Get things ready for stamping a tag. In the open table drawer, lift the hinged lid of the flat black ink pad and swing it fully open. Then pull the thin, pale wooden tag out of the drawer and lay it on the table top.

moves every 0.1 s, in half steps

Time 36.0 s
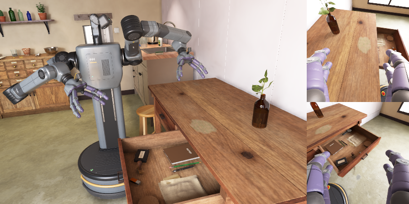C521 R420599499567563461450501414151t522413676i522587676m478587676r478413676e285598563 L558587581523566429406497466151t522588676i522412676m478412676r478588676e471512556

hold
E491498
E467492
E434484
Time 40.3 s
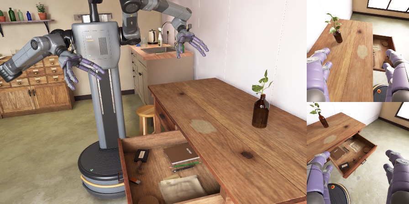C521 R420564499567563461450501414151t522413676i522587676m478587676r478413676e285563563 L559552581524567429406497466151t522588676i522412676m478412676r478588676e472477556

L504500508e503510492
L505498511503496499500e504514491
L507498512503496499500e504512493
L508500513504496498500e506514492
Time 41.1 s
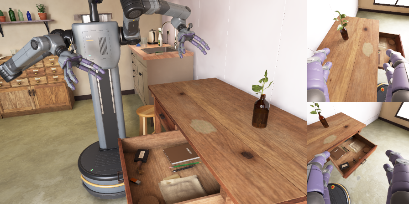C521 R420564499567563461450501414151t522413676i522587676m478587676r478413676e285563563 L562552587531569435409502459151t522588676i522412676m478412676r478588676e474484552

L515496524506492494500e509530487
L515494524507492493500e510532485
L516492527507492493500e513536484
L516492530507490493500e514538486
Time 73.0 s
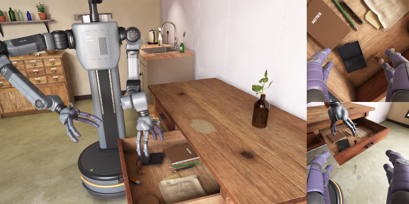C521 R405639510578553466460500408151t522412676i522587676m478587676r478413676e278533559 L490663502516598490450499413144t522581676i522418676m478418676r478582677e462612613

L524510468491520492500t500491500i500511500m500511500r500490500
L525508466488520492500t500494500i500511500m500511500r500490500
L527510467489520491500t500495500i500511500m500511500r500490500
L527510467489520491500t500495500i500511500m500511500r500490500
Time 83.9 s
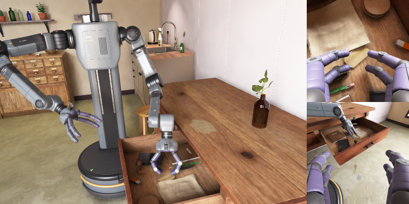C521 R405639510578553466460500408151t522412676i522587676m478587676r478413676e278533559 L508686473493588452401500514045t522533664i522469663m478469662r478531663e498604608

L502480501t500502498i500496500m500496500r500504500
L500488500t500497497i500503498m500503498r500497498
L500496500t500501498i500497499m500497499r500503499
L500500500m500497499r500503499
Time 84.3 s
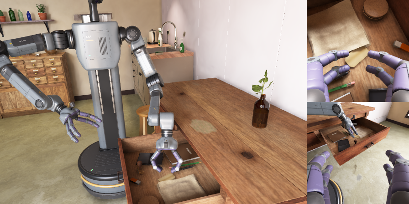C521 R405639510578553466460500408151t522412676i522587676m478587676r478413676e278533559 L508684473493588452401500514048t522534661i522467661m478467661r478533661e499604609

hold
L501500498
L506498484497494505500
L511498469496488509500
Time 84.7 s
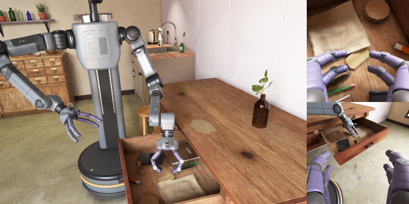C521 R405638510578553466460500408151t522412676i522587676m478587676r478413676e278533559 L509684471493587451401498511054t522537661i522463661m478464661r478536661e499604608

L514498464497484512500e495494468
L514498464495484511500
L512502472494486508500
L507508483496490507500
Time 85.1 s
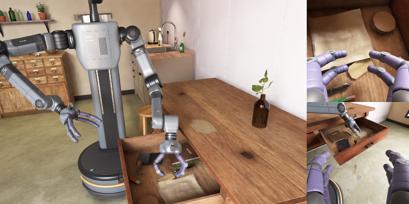C521 R405638510578553466460500408151t522412676i522587676m478587676r478413676e278533559 L512684463491585447401490500054t522537661i522463661m478464661r478536661e497603601

L504514491497492505500
L501518498496494502500
L494512506497500501500
L487504516500506500500
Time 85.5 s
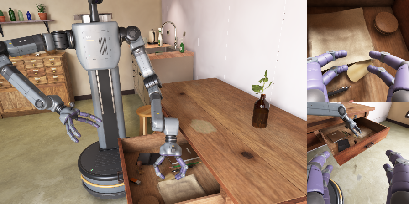C521 R405639510578553466460500408151t522412676i522587676m478587676r478413676e278533559 L511687463491584446401488498054t522537661i522463661m478464661r478536661e495603600

L482500519501508498500
L480502520502510497500
L478502519502514497500
L478500519502514497500
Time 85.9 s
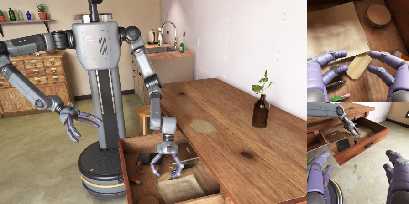C521 R405639510578553466460500408151t522412676i522587676m478587676r478413676e278533559 L507687468488585448401490507054t522537661i522463661m478464661r478536661e496604605

L476500518504514498500
L475502517504516498500
L474500514501514498500
L477500513500512500500
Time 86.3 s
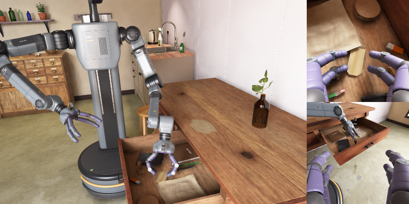C521 R405639510578553466460500408151t522412676i522587676m478587676r478413676e278533559 L501688472484586451402492517054t522537661i522463661m478464661r478536661e497604608

L486500507
hold
hold
hold
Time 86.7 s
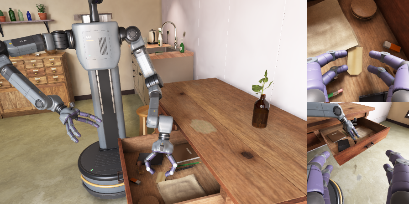C521 R405639510578553466460500408151t522412676i522587676m478587676r478413676e278533559 L499688472483586451402492519054t522537661i522463661m478464661r478536661e498605608

L503498495491504499500
L506500492482508495500
L506500492477508494500
L504500491479506496500t500498497i500504495m500503495r500497495
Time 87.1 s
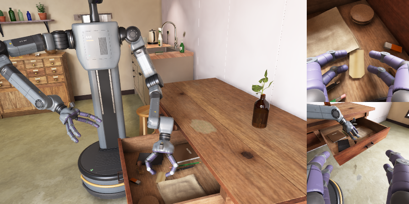C521 R405639510578553466460500408151t522412676i522587676m478587676r478413676e278533559 L500687470483579441403498525054t522537661i522463661m478464661r478536661e498605611

L501504491488502497500t500497499i500502500m500502500r500498500
L498508492t500496499i500505499m500505499r500495499
L499506494498500499500t500494497i500506497m500506497r500494497
Lt500491496i500510496m500510496r500490496
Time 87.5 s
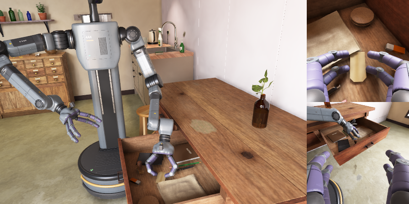C521 R405639510578553466460500408151t522412676i522587676m478587676r478413676e278533559 L500689468484577438403500526041t522530657i522470658m478470657r478530657e497605611

L499502502t500492497i500508497
L500502500i500506499m500501499r500499499
L500502500t500494500i500505500m500501499
Lt500497500i500505500
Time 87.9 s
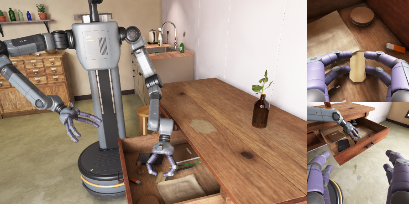C521 R405639510578553466460500408151t522412676i522587676m478587676r478413676e278533559 L500689468484577438403500525025t522522656i522478656m478471656r478529656e497605611

hold
L501500503t500499501i500502500
L502496511
L505490518t500501499i500503498m500504498r500496498e517496521
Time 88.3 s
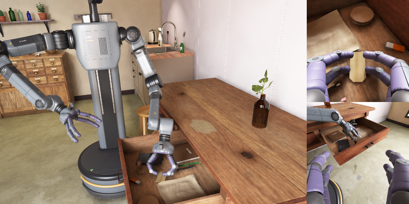C521 R405639510578553466460500408151t522412676i522587676m478587676r478413676e278533559 L501688470484577438403500525021t522521656i522480656m478471656r478529656e497606613

L507478522t500499497i500507496m500509496r500491496e520496528
L506466523t500496496i500511494m500513494r500487494
L503446514i500509496r500487495
L502430504i500505499
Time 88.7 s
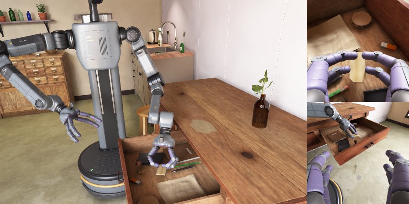C521 R405639510578553466460500408151t522412676i522587676m478587676r478413676e278533559 L502681474484577438403500525009t522518653i522490651m478471656r478529656e501605619

L501436498i500501500
L498454499
L500476500
hold
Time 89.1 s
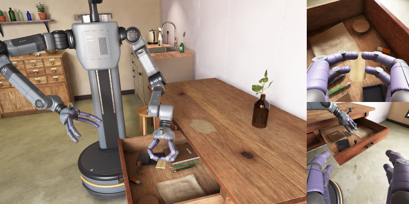C521 R405638510578553466460500408151t522412676i522587676m478587676r478413676e278533559 L502670474484577438403500525006t522517652i522491651m478471656r478529656e503604621

L500500500
hold
L500496500
L504478501499498502500
L509454501500496500500
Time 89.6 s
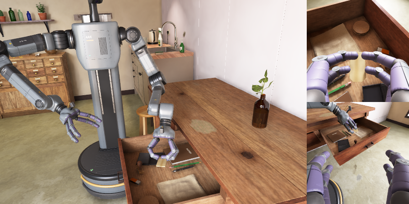C521 R405639510578553466460500408151t522412676i522587676m478587676r478413676e278533559 L503667474484577438403500524006t522517652i522491651m478471656r478529656e504604622

L513428502500492500500
L518412502500490500500e516492508
L522406503500488500500e521490504
L528406502502488501500e517490499
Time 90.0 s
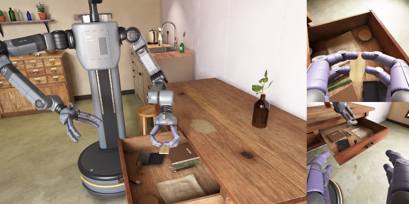C521 R405639510578553466460500408151t522412676i522587676m478587676r478413676e278533559 L507647474489577437401500516006t522517652i522491651m478471656r478529656e507602624

L541412503502486501500e517490497
L554420505500484500500
L572436507500482500500
L584452508500482500500
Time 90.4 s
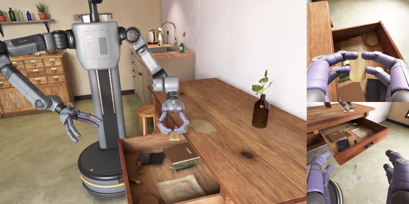C521 R405638510578553466460500408151t522412676i522587676m478587676r478413676e278533559 L521631476497577436400499504006t522517652i522491651m478471656r478529656e511600623

L593474509500482500500
L597490509500482500500
L599498510500482500500
L599502510500482500500e518488498
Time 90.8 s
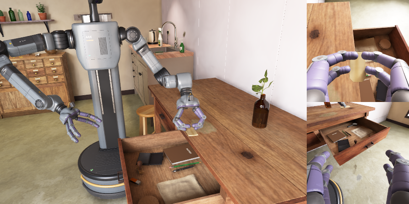C521 R405639510578553466460500408151t522412676i522587676m478587676r478413676e278533559 L543629478506577436401499490006t522517652i522491651m478471656r478529656e514598623

L597506509501482498500e518488495
L594508510501482498500e513490492
L578514509500484500500e507494493
L560522507498486499500e502498494
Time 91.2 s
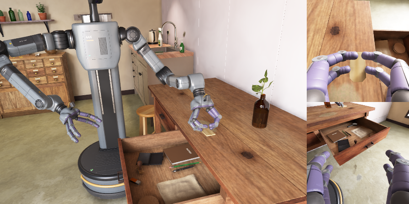C521 R405639510578553466460500408151t522412676i522587676m478587676r478413676e278533559 L562632480513577438403499478006t522517652i522491651m478471656r478529656e517596621

L540534505499488497500
L527542503501490498500
L515540503500492500500
L507530500
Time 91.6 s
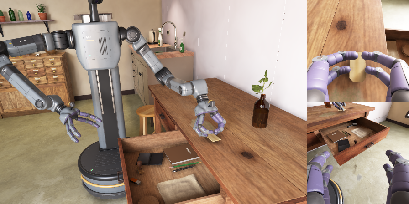C521 R405639510578553466460500408151t522412676i522587676m478587676r478413676e278533559 L568640480518577439404499471006t522517652i522491651m478471656r478529656e515597620

L503522502
L502514501
L499508502
hold
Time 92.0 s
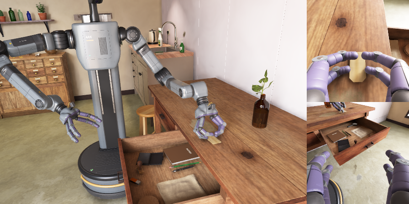C521 R405638510578553466460500408151t522412676i522587676m478587676r478413676e278533559 L568643480518577439404499471006t522517652i522491651m478471656r478529656e514598620

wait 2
Lt500502501i500498501m500511495r500489495
Lt500508503i500489504m500505498r500495498
Lt500515504i500479505m500497500r500503500
Lt500515504i500478505m500495501r500506501
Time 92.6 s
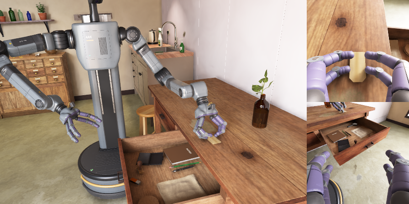C521 R405639510578553466460500408151t522412676i522587676m478587676r478413676e278533559 L568643481518577439404499471031t522528656i522477655m478471656r478529656e514598620

Li500484503m500494501r500507501
Lm500494502r500504501
Lm500495501r500502501
L501500498m500496501r500501501
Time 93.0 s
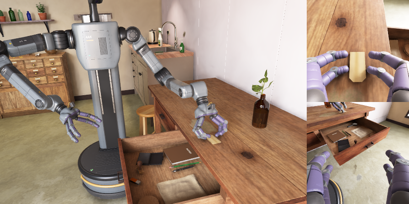C521 R405638510578553466460500408151t522412676i522587676m478587676r478413676e278533559 L568642481518577439404499471049t522534657i522466657m478466657r478534657e514598620

L500490500t500502504i500496505m500492507r500504506
L499474504m500492508r500505507
L497454512t500503507i500493513m500493513r500507513
L492442523t500509515i500492515m500495514r500508514
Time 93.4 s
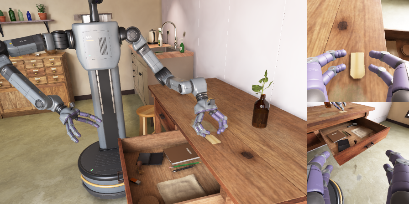C521 R405639510578553466460500408151t522412676i522587676m478587676r478413676e278533559 L567635482518577439404499471059t522538664i522459667m478456668r478542668e515597622

L491434532e514492533
L489432538m500500505r500502505e514492536
L490438537e511494531
L493452529
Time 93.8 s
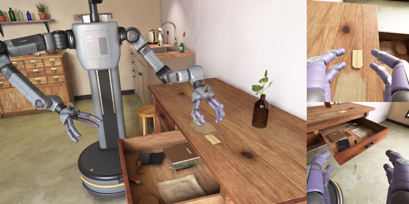C521 R405639510578553466460500408151t522412676i522587676m478587676r478413676e278533559 L565623490518577439404499471071t522545676i522454676m478454676r478546676e517596629

L493470517
hold
hold
L503500499
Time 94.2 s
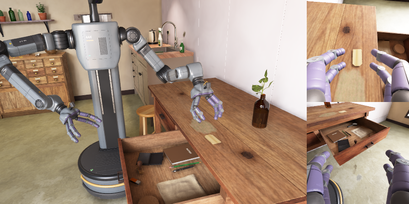C521 R405639510578553466460500408151t522412676i522587676m478587676r478413676e278533559 L564619492518577439404499471071t522545675i522455676m478454676r478546676e518596631

hold
hold
hold
hold
